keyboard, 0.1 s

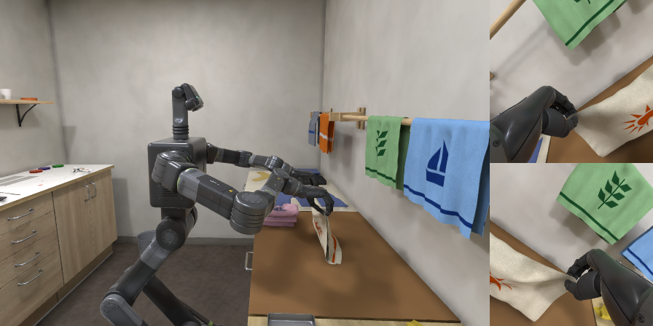R 301 383 1070, 45 89 -1, 89 -45 -3, 0, tips 16 42 123, 21 56 125, 4 57 125, -12 49 121, -28 53 109. L 316 382 1339, 44 90 -5, -89 45 10, 0, tips 16 -43 122, 20 -57 125, 4 -56 125, -13 -60 121, -27 -53 109. Base. Camera 1390, 0 18 98, 100 1 0

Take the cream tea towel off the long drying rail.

R> a12 f9 w1 L> a12 f9
